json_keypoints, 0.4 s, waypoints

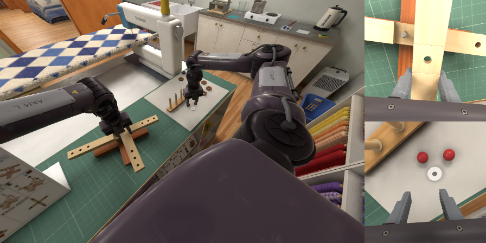R 465 -481 86, 2 0 -100, -45 -89 0, 47. L 513 -59 143, 4 -1 -100, -19 -98 0, 39. Base. Head -44 54. Camera 109 -55 658, 42 -40 -81, -69 -72 0
{"right": {"points": [462.7, -480.4, 205.7, 479.7, -451.0, 85.8, 449.4, -510.5, 85.5]}, "left": {"points": [508.7, -57.6, 263.0, 508.0, -88.0, 143.2, 519.0, -29.6, 143.0]}, "base": [0.0, 0.0, 0.000], "head": [-0.764, 0.943]}

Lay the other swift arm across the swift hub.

{"right": {"points": [468.7, -514.1, 195.0, 485.4, -484.7, 75.1, 451.9, -542.4, 74.8]}, "left": {"points": [534.8, -69.2, 255.0, 533.2, -79.4, 135.0, 537.8, -59.9, 134.9]}}
